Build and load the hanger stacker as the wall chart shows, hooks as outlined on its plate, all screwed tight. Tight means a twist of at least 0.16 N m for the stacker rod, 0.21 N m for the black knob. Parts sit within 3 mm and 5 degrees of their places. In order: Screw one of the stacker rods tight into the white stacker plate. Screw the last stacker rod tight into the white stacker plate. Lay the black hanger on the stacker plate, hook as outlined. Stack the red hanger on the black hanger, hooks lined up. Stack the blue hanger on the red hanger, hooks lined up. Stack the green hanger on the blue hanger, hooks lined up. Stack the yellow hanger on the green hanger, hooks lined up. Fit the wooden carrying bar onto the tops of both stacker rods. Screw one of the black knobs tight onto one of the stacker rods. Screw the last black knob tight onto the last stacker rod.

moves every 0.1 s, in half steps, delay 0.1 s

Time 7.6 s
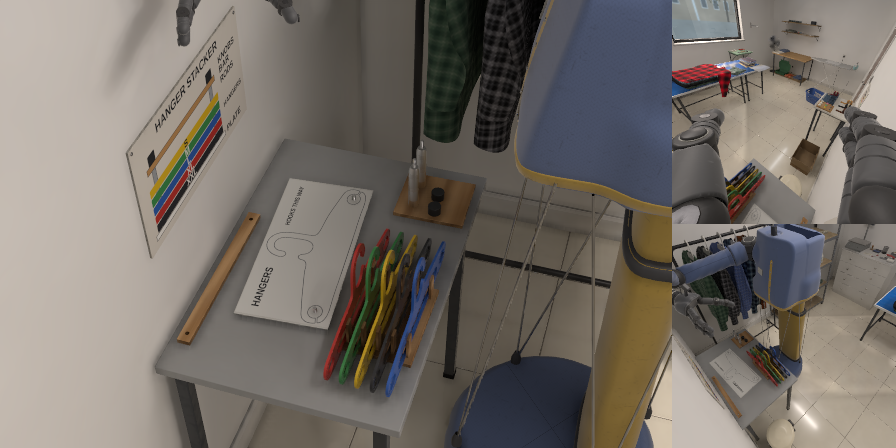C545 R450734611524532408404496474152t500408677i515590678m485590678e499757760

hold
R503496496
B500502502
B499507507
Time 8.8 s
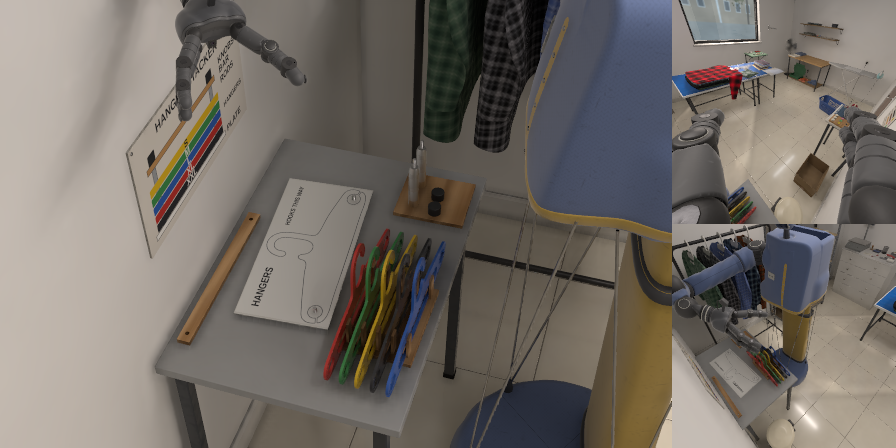C545 R455734559539532413409496458152t500408677i515590678m485590678e480757713

B484562564
B483566568
B482569572
B482569572
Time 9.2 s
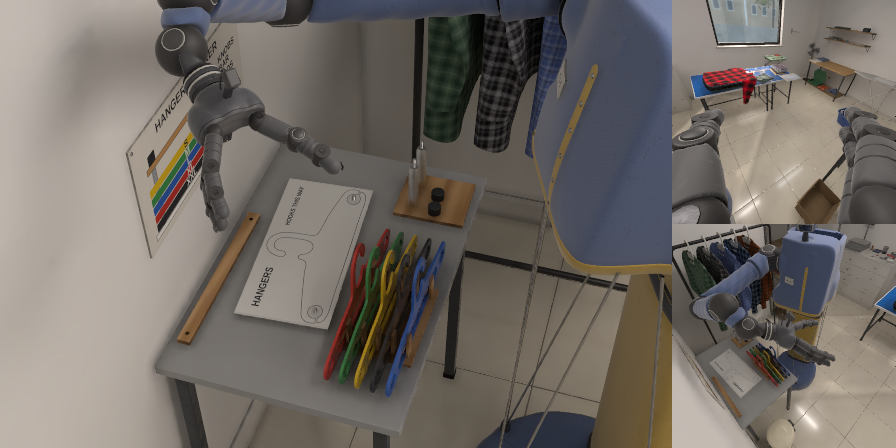C545 R472734501554532422419496442152t500408677i515590678m485590678e467757657

B482570572
B481571574
B481569572
B481569571
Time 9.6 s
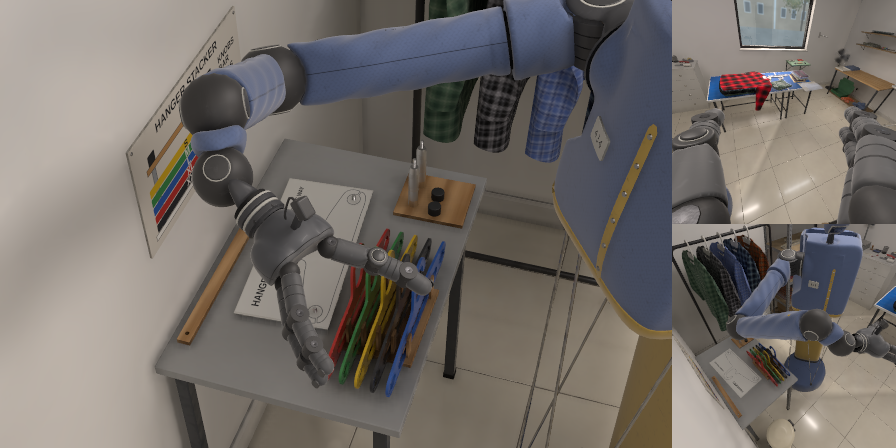C545 R505734441570532436433496426152t500408677i515590678m485590678e466757593

B483565567
B484563565
B486557559
B486554556
